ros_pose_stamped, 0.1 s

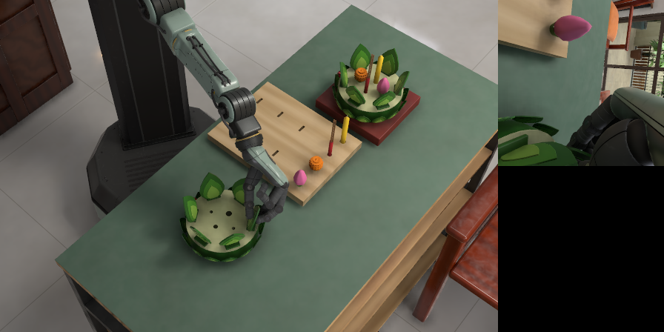R 729 151 90, 57 -49 -66, 48 85 -22, 3, tips 19 42 149, 32 63 151, 8 65 150, -14 52 67. Base. Camera 1549 -83 1480, -56 15 -81, 27 96 -1
pose: {position: {x: 0.7290, y: 0.1513, z: 0.0900}, orientation: {x: 0.188, y: 0.892, z: -0.198, w: 0.361}}
gripper: {position: 0.0028}
thumb: {thumb_x: 0.0190, thumb_y: 0.0425, thumb_z: 0.1488}
index: {index_x: 0.0320, index_y: 0.0633, index_z: 0.1510}
middle: {middle_x: 0.0076, middle_y: 0.0653, middle_z: 0.1498}
ring: {ring_x: -0.0136, ring_y: 0.0519, ring_z: 0.0671}
base: {forward: 0.0000, left: 0.0000, turn_left: 0.000}

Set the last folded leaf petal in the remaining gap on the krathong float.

pose: {position: {x: 0.7287, y: 0.1512, z: 0.0890}, orientation: {x: 0.187, y: 0.892, z: -0.199, w: 0.361}}
gripper: {position: 0.0000}
thumb: {thumb_x: 0.0200, thumb_y: 0.0470, thumb_z: 0.1473}
index: {index_x: 0.0310, index_y: 0.0594, index_z: 0.1495}
middle: {middle_x: 0.0076, middle_y: 0.0628, middle_z: 0.1488}
ring: {ring_x: -0.0136, ring_y: 0.0519, ring_z: 0.0670}
